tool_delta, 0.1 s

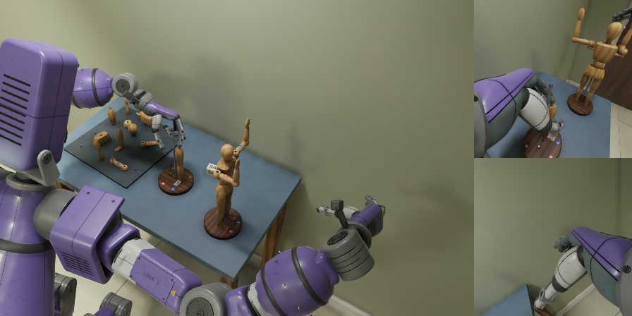R 288 734 588, -22 57 79, 96 0 27, 96, tips 15 -12 123, 21 106 124, 4 106 125, -13 107 122. L -147 904 937, 19 76 -62, -97 3 -26, 22, tips 15 -20 124, 17 -72 125, 6 -44 74, -10 -40 66. Base. Camera 1094, 4 71 70, 100 -6 0

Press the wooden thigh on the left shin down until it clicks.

R500501501500500500500i500500500r500500500 L499500502497499498501t500500500i496497501m500500499r500500500 B500500500
